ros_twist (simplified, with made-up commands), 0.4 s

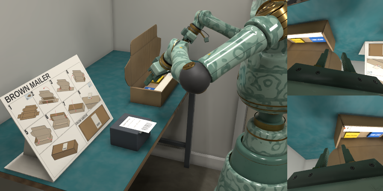R 483 -346 139, 55 19 -81, -30 95 2, 41. L 493 114 143, 57 -27 -78, 43 90 0, 42. Base. Camera 125 1339 688, 28 -86 -43, -95 -31 1

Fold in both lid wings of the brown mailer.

right_twist: {linear: {x: -0.034, y: -0.064, z: 0.012}, angular: {x: 0.02, y: -0.17, z: 0.17}}
right_gripper: {position: 0.041}
left_twist: {linear: {x: -0.009, y: 0.023, z: 0.005}, angular: {x: -0.01, y: -0.04, z: -0.06}}
left_gripper: {position: 0.042}
cmd_vel: {linear: {x: 0.000, y: 0.000}, angular: {z: 0.000}}
